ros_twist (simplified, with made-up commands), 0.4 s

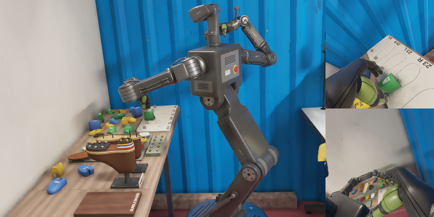R 130 -208 485, -11 91 -40, 98 16 8, 96, tips 15 -12 123, 21 106 124, 4 106 125, -13 107 122, -28 104 102. L 476 75 78, -6 -7 -100, -41 91 -4, 51, tips 15 -14 124, 23 -80 125, 6 -80 125, -10 -40 66, -21 -39 59. Base. Camera -924 1642 694, 60 -74 -29, -79 -61 -9

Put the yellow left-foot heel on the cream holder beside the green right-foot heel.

right_twist: {linear: {x: 0.000, y: 0.000, z: 0.000}, angular: {x: 0.00, y: 0.00, z: 0.00}}
right_gripper: {position: 0.096}
right_thumb: {thumb_x: 0.000, thumb_y: 0.000, thumb_z: 0.000}
right_index: {index_x: 0.000, index_y: 0.000, index_z: 0.000}
right_middle: {middle_x: 0.000, middle_y: 0.000, middle_z: 0.000}
right_ring: {ring_x: 0.000, ring_y: 0.000, ring_z: 0.000}
right_little: {little_x: 0.000, little_y: 0.000, little_z: 0.000}
left_twist: {linear: {x: 0.034, y: 0.054, z: 0.021}, angular: {x: -0.04, y: -0.26, z: -0.65}}
left_gripper: {position: 0.051}
left_thumb: {thumb_x: 0.000, thumb_y: 0.000, thumb_z: 0.000}
left_index: {index_x: 0.000, index_y: 0.000, index_z: 0.000}
left_middle: {middle_x: 0.000, middle_y: 0.000, middle_z: 0.000}
left_ring: {ring_x: 0.000, ring_y: 0.000, ring_z: 0.000}
left_little: {little_x: 0.000, little_y: 0.000, little_z: 0.000}
cmd_vel: {linear: {x: 0.000, y: 0.000}, angular: {z: 0.000}}
